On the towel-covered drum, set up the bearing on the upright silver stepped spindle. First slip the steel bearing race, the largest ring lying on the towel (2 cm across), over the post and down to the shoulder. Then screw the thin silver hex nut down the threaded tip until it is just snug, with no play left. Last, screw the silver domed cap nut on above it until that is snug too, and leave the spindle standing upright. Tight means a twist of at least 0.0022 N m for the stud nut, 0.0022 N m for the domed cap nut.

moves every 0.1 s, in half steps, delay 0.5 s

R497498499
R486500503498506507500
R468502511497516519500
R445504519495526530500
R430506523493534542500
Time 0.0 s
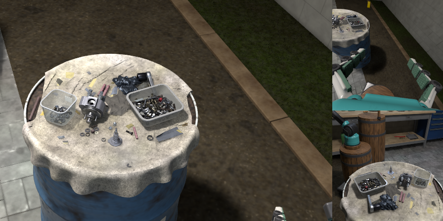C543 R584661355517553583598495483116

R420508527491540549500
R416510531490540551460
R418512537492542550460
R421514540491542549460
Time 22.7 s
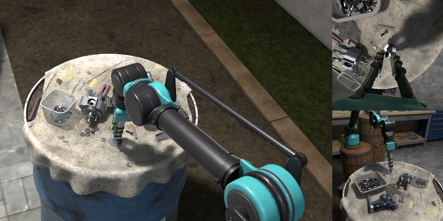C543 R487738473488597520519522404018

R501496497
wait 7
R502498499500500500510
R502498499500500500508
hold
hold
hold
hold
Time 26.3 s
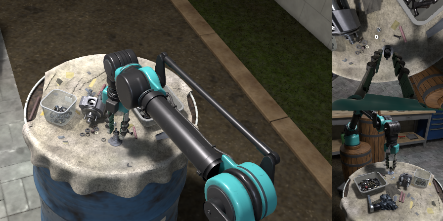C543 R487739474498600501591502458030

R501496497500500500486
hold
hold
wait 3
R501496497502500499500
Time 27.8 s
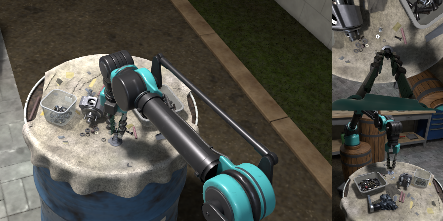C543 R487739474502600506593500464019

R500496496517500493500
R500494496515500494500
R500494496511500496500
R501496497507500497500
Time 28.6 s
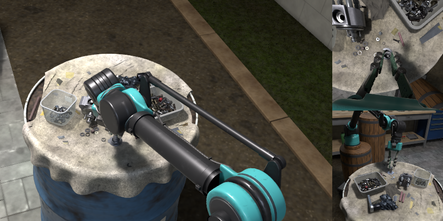C543 R487738473512594531593500464018

R501498497
R501500497
hold
hold
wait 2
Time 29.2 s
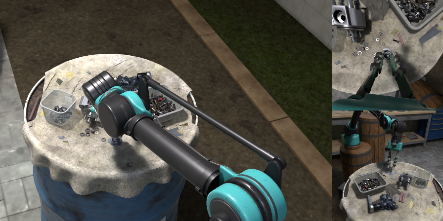C543 R487739473513593533593500464018

R499498498
hold
R501496497
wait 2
R501496497500500500508
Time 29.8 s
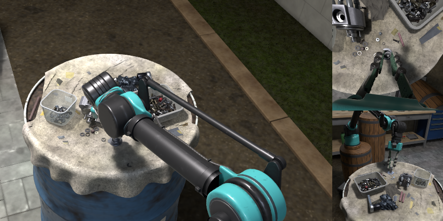C543 R486739473513593533593500464018

hold
hold
hold
hold
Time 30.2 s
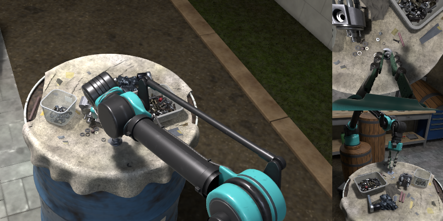C543 R486739473513593533593500464018

hold
hold
hold
R502498499500500500487
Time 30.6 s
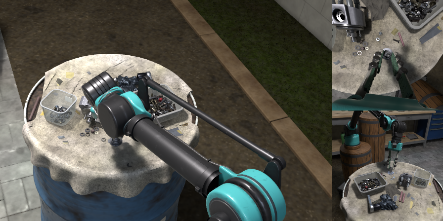C543 R486739473513593533593499464027

hold
R501496497
hold
hold
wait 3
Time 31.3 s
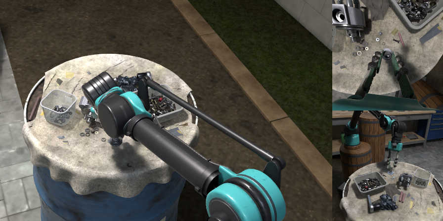C543 R486739473513593533593499464027

R502496499499500503494
R502496499497500503500
R502496499493500503500
R502496499491500504500
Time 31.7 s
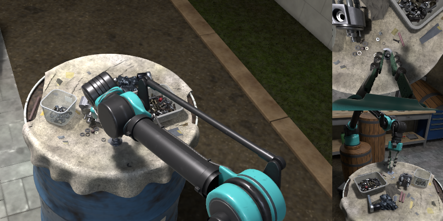C543 R486739473513593533593499464018

R503498501490500506500
R503498501490500506500
R502498499487500505500
R502498499487500505500
R503498501487500505500
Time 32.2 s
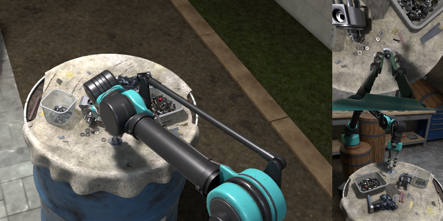C543 R486739473512594530593500464018

R503498501490500506500
R502500499491500506500
R502500499494500502500
R502500499496500501500
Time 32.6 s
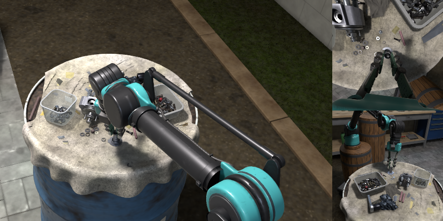C543 R487739473508597522593500464018

hold
hold
hold
R501496497
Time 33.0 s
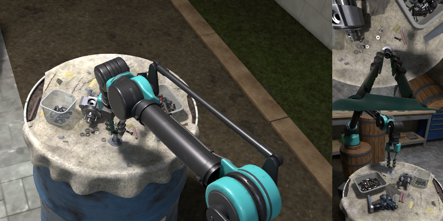C543 R487739474504599514593501464018

hold
R501496497
R501494497
hold
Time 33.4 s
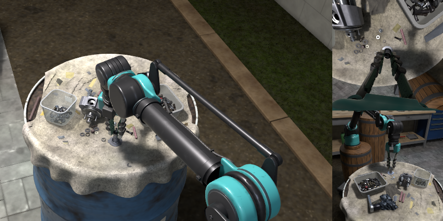C543 R487739474504599513593501464018

hold
R501496497500500500508
hold
hold
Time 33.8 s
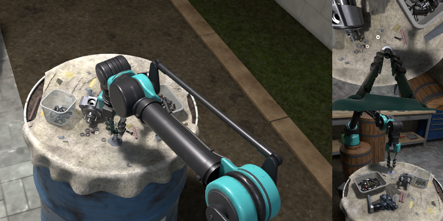C543 R487739474504599512593501464018

hold
hold
hold
hold
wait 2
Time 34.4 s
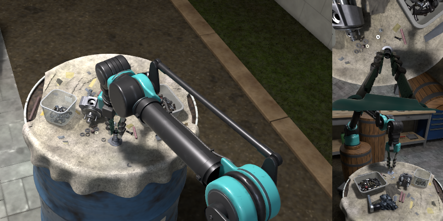C543 R487739474504599512593501464018

hold
hold
R504496499
hold
hold
hold
R499496498
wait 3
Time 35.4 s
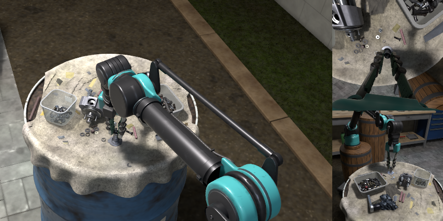C543 R487739474504599512593501464019

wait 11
R501498497500500500504
hold
R501496497
hold
hold
hold
hold
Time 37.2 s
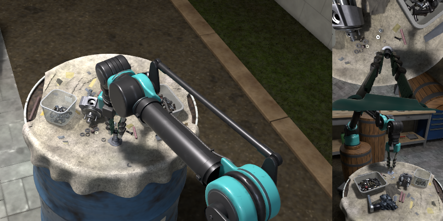C543 R487739474504599512593501464019

hold
R501496497502500499510
R501496497502500499509
hold
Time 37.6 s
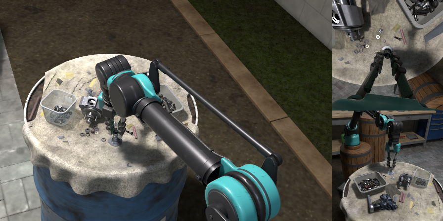C543 R487739474504599512593501464018

hold
hold
hold
hold
hold
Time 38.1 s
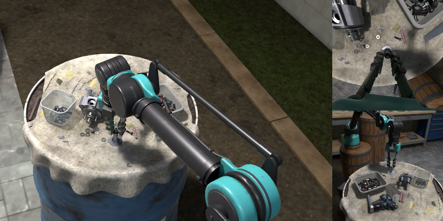C543 R487739474504599513593501464019

R501474497500506500500
R502452499501512502500
R499448503500518504500
R497458508500522506492
R494474513502526510500
R494488517504528516500
